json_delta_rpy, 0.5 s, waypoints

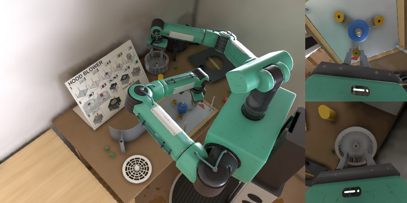R 686 -373 86, 0 0 -100, 96 27 0, 48. L 342 -208 55, 0 0 -100, 68 -73 0, 24. Base. Camera 52 632 1277, 32 -48 -81, -83 -55 0

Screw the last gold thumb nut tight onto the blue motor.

{"right": {"position": {"x": -0.2, "y": -0.4, "z": -0.2}}, "left": {"position": {"x": 0.0, "y": 0.5, "z": -8.2}, "rotation": {"roll": 0.1, "pitch": 0.2, "yaw": -0.7}, "grip": 0.00}, "base": {"forward": 0.2, "left": 0.6, "turn_left": 0.0}}
